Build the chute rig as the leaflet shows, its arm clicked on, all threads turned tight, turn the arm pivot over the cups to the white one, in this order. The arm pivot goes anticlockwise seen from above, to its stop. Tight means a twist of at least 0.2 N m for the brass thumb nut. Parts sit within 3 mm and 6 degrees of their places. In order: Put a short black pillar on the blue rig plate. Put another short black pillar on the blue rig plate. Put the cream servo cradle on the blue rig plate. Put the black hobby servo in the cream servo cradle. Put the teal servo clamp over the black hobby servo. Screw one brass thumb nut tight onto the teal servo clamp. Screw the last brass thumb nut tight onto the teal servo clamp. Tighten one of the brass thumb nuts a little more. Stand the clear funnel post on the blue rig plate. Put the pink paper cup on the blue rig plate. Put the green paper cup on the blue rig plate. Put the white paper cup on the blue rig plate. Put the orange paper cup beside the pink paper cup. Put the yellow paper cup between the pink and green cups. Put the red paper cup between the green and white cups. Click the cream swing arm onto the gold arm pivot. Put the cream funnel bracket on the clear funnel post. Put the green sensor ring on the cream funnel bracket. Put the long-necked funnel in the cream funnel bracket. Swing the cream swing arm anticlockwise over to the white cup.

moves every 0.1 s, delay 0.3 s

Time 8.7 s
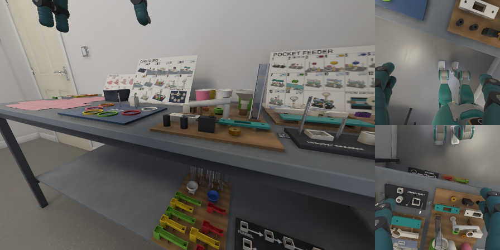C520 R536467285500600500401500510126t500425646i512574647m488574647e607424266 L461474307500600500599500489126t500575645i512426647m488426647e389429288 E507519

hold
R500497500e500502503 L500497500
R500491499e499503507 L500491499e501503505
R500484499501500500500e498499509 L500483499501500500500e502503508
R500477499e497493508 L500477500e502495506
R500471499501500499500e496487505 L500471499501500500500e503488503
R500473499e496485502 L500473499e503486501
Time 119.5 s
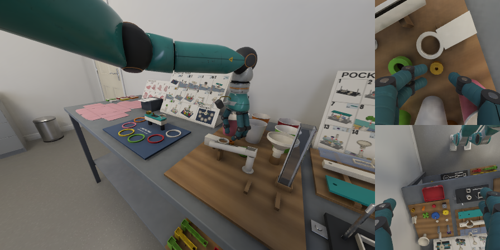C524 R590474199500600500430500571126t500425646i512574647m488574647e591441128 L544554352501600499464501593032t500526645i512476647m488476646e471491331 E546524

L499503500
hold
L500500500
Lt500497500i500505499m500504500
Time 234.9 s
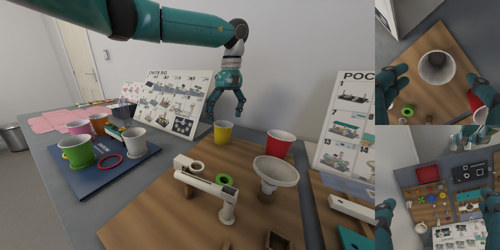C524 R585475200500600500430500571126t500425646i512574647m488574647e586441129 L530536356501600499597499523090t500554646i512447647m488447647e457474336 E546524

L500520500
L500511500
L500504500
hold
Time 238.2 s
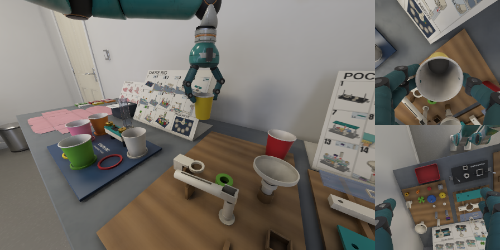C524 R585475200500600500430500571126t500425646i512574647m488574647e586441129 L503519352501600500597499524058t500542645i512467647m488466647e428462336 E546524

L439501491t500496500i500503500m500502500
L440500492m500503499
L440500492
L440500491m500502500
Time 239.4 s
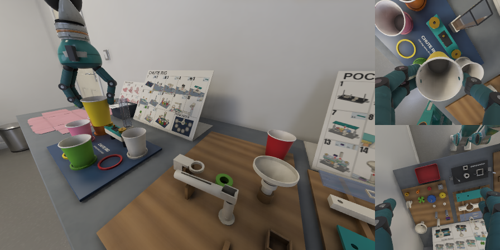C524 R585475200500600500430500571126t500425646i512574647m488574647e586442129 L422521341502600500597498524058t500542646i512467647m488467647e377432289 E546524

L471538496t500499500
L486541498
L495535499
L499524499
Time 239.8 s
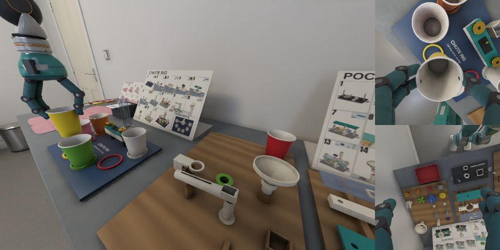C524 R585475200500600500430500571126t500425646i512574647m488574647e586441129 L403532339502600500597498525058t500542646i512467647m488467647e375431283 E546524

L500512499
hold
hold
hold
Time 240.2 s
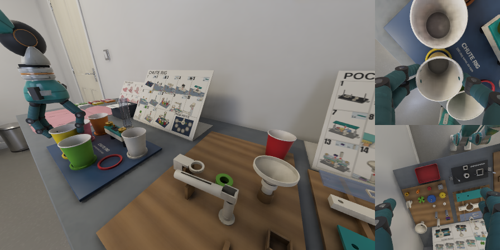C524 R585475200500600500430500571126t500425646i512574647m488574647e586441128 L402544338502600500597498525058t500542646i512467647m488467647e377433290 E546524

L500503501501500499500
L500506501
L500507501501500499500
L500507500
L500504500
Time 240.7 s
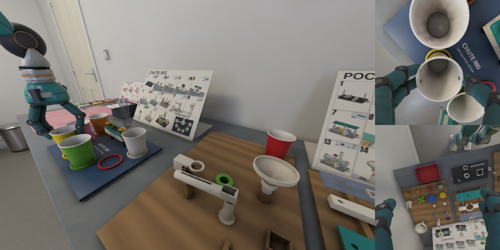C524 R585475200500600500430500571126t500425646i512574647m488574647e586441129 L402545338502600501597497525058t500542646i512467647m488467647e377434290 E546524

hold
hold
Li500501500
L500499500t500499500i500501500
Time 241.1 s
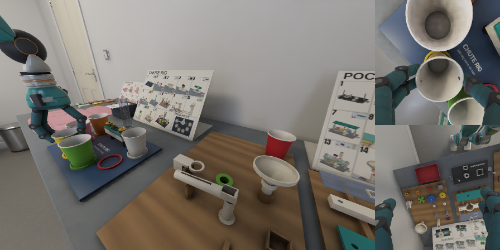C524 R585475200500600500430500571126t500425646i512574647m488574647e586441129 L402547339503600502597497525058t500542646i512467647m488467647e377434291 E546524

Lt500501500i500499500m500499500
Lt500503500i500498500m500497500
Lt500504500i500496500m500496500
Lt500505500i500495500m500495500
Lt500511500i500484500m500484500
L500498500t500511500i500483500m500483500
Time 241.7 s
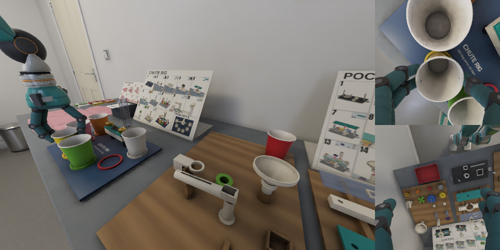C524 R585475200500600500430500571126t500425646i512574647m488574647e586441129 L401547339503600502597497525060t500543646i512466647m488466647e377434291 E546524

L500488500t500507500
L502478500e495496485
L510479500500499500500t500499500
L520485500500496500500
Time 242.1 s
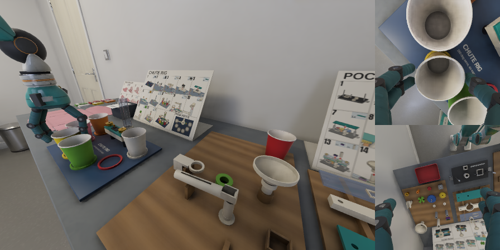C524 R585475200500600500430500571126t500425646i512574647m488574647e586441129 L401546339503600501597497525086t500554646i512451647m488451647e377433290 E546524

L535492500500494501500
L549497500500492500500
L558499499499490500500
L561499499499489500500
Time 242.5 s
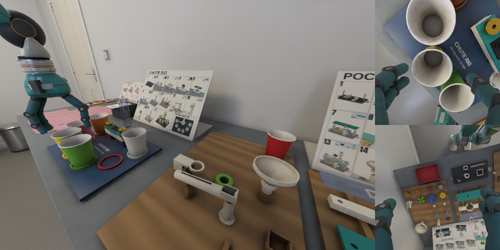C524 R585475200500600500430500571126t500425646i512574647m488574647e586441129 L408538339503600502596497529089t500554646i512447647m488447647e377432289 E546524

L563498499500488500500
L563498499500488500500
L563498499500488500500
L563498499500488499500
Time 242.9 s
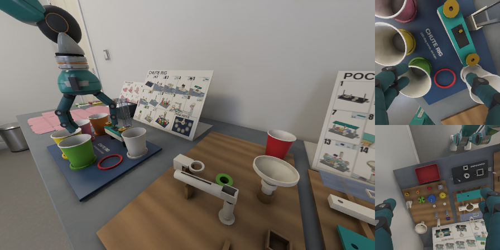C524 R585475200500600500430500571126t500425646i512574647m488574647e586441129 L434537338502600501590498543089t500554646i512447647m488447647e383438303 E546524

L563498499500489499500
L563499499500489500500e543527537
L563499499500488500500e549525534
L563498499500488500500e553523529
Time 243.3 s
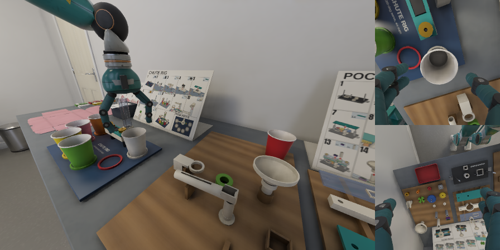C524 R585475200500600500430500571126t500425646i512574647m488574647e586441129 L462535337501600501582498558089t500554646i512447647m488447647e395451321 E546524

L562498498500489499500
L562499498500489500500
L563497499500488500500
L563498499500489499500
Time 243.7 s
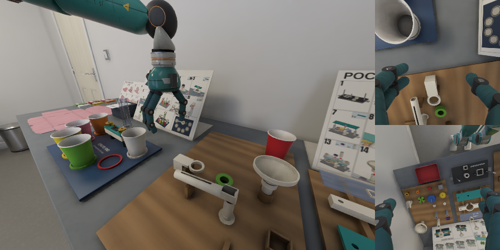C524 R585475200500600500430500571126t500425646i512574647m488574647e586441129 L489534336500600501570499571089t500554646i512447647m488447647e419462334 E546524

L562498499500489499500
L562498499500489500500
L563498499500489500500
L563499499500489499500
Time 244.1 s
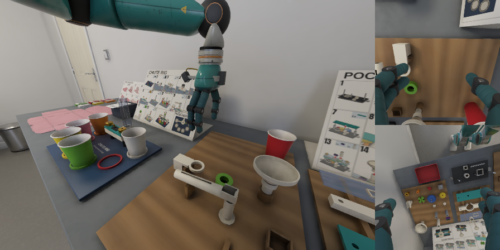C524 R585475200500600500430500571126t500425646i512574647m488574647e586441129 L517533335501600500557500582089t500554646i512447647m488447647e446468338 E546524

L562498499500489499500
L560498499501489499500
L553498499501491499500
L543500500501493499500
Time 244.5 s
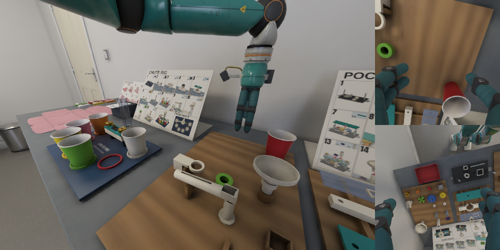C524 R585475200500600500430500571126t500425646i512574647m488574647e586441129 L545532335500600499542501591089t500554646i512447647m488447647e474471331 E546524

L527507501501495499500
L513514501
L504511502500499499500
L501504501
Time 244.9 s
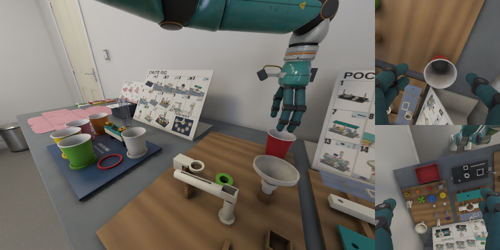C524 R585475200500600500430500571126t500425646i512574647m488574647e586441129 L567532334500600499530501596089t500554646i512447647m488447647e494472318 E546524

hold
hold
L500511501501500500500
L500521501
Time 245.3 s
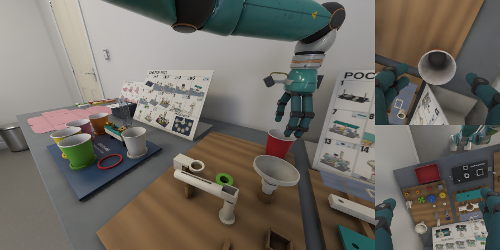C524 R585474200500600500430500571126t500425646i512574647m488574647e586441129 L569535334501600498528501596089t500554646i512447647m488447647e495474317 E546524

L500524500
L500520500
L500512500
hold
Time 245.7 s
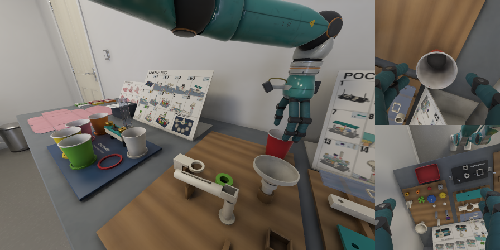C524 R585475200500600500430500571126t500425646i512574647m488574647e586441129 L569542334501600499528500596089t500554646i512447647m488447647e496478316 E546524

hold
Lt500495500i500503500m500504500
Lt500487500i500511500m500512500
hold
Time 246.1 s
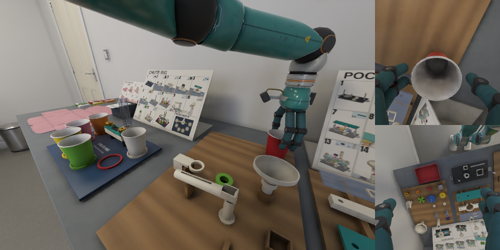C524 R585474200500600500430500571126t500425646i512574647m488574647e586441129 L569546334501600499528500596089t500554646i512447647m488447647e496479316 E546524

Li500511500m500512500
Li500505500m500505500
Lt500498500i500505500m500505500
Lt500501500i500500499m500501500
Lt500500499i500506499m500505499
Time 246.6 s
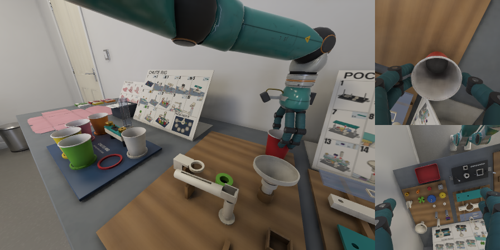C524 R585475200500600500430500571126t500425646i512574647m488574647e586441129 L569546334501600499528500596065t500542646i512459647m488460647e496479316 E546524

Lt500496499i500508499m500508499
Lt500492499i500510499m500510499
Li500509499m500509499
Lt500490499i500508499m500509499
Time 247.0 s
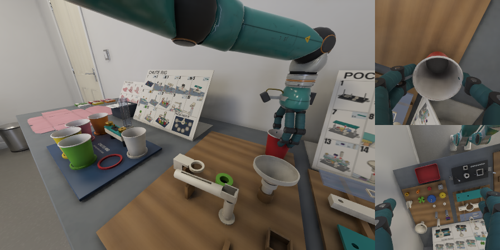C524 R585475200500600500430500571126t500425646i512574647m488574647e586441129 L569546334501600499528500596061t500542645i512463646m488464646e496479316 E546524

Lt500492499
Lt500494500i500505500m500506500
Lt500496500i500503500m500504500
L500498500t500498500i500502500m500502500
L500489500t500499500i500501500
L500477500
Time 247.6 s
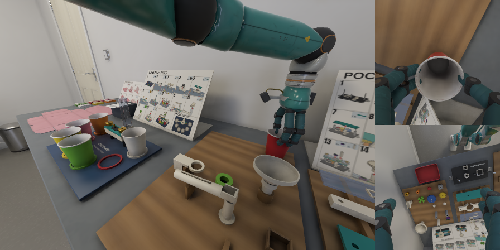C524 R585475200500600500430500571126t500425646i512574647m488574647e586441129 L569546334501600499528500596057t500541646i512467646m488467647e496479316 E546524

L498464500
L494455499t500499500m500501500
L480455499
L464461498t500500499
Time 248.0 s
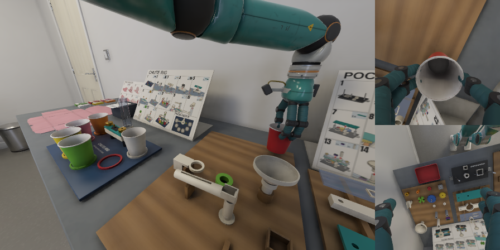C524 R585475200500600500430500571126t500425646i512574647m488574647e586441129 L568536334501600499528500596057t500541646i512467646m488467647e495474317 E546524

L451476497
L443490496i500501500
L439499495
L438500495t500500501e439493517
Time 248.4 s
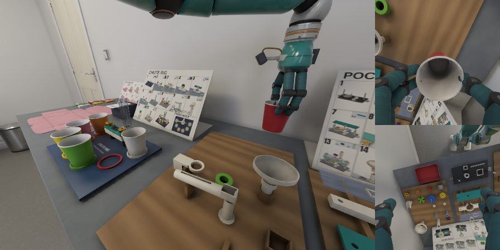C524 R585475200500600500430500571126t500425646i512574647m488574647e586441129 L554520333502600500528499596058t500542645i512467646m488467647e478465329 E546524

L438501495
L438501495
L438502496t500497500m500502500
L438502496t500496500i500502500m500503500
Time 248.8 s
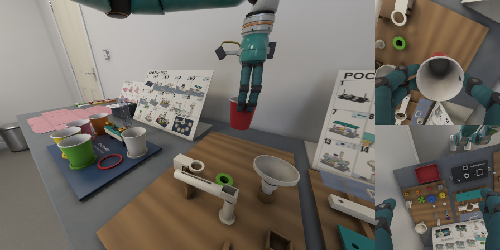C524 R585474199500600500430500571126t500425646i512574647m488574647e586441128 L527519331502600501528499596059t500543645i512467646m488467647e451462337 E546524

L438501495
L439501495
L439500496t500498500
L438500495i500501500
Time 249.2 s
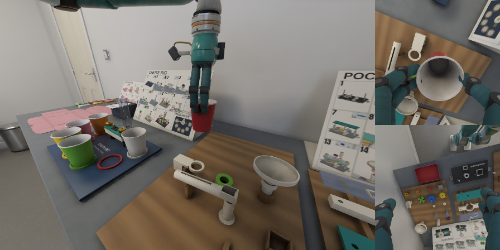C524 R585475200500600500430500571126t500425646i512574647m488574647e586441128 L500520330502600500528499596057t500542646i512467647m488468647e424458335 E546524

L439500495t500499500m500502500
L439500495
L439501496
L440504496e461474448
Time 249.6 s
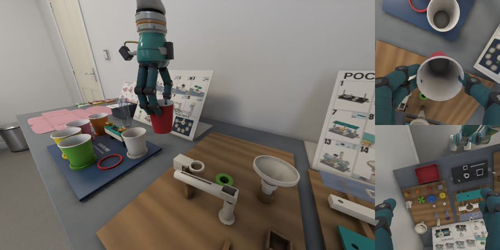C524 R585475200500600500430500571126t500425646i512574647m488574647e586441128 L473520328502600500528499596057t500542646i512467647m488468647e398449322 E546524

L446516496m500501500e472481456
L455529497
L470538498t500499500
L485541499m500501499
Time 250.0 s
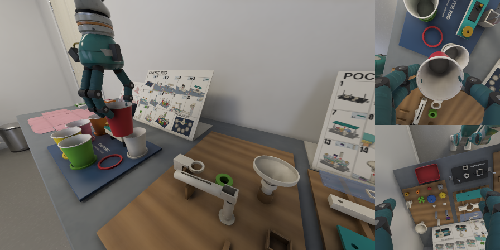C524 R585475199500600500430500571126t500425646i512574647m488574647e586441128 L447524326502600500528499596057t500542646i512467647m488468647e381438301 E546524

L495535499
L499524500
L500512500
hold
